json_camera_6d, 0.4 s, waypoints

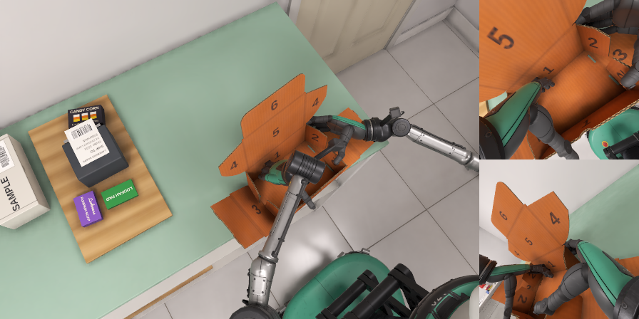R 203 -38 972, -76 64 -13, -64 -70 31, 96, tips 27 -23 117, 22 117 118, 4 117 119, -13 117 116, -28 111 98. L 138 79 958, 25 65 72, 53 52 -66, 96, tips 16 31 112, 22 -124 112, 4 -127 112, -13 -126 109, -29 -120 89. Base. Camera 962, 2 -35 -94
{"right": {"position": [0.203, -0.038, 0.972], "rotation": [-0.112, -0.320, -0.941, -0.644, -0.698, 0.314], "gripper": 0.096, "thumb": [0.027, -0.023, 0.117], "index": [0.022, 0.117, 0.118], "middle": [0.004, 0.117, 0.119], "ring": [-0.013, 0.117, 0.116], "little": [-0.028, 0.111, 0.098]}, "left": {"position": [0.138, 0.079, 0.958], "rotation": [0.809, -0.546, 0.218, 0.533, 0.525, -0.663], "gripper": 0.096, "thumb": [0.016, 0.031, 0.112], "index": [0.022, -0.124, 0.112], "middle": [0.004, -0.127, 0.112], "ring": [-0.013, -0.126, 0.109], "little": [-0.029, -0.120, 0.089]}, "base": [0.000, 0.000, 0.000]}

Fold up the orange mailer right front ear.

{"right": {"position": [0.199, -0.031, 0.985], "rotation": [-0.109, -0.313, -0.944, -0.652, -0.694, 0.305], "gripper": 0.096, "thumb": [0.008, -0.022, 0.117], "index": [0.021, 0.109, 0.121], "middle": [0.004, 0.117, 0.119], "ring": [-0.013, 0.117, 0.116], "little": [-0.029, 0.113, 0.095]}, "left": {"position": [0.134, 0.085, 0.973], "rotation": [0.804, -0.550, 0.225, 0.539, 0.513, -0.668], "gripper": 0.096, "thumb": [0.018, 0.019, 0.118], "index": [0.021, -0.124, 0.112], "middle": [0.000, -0.134, 0.110], "ring": [-0.012, -0.126, 0.108], "little": [-0.030, -0.121, 0.089]}, "base": [0.000, 0.000, 0.000]}
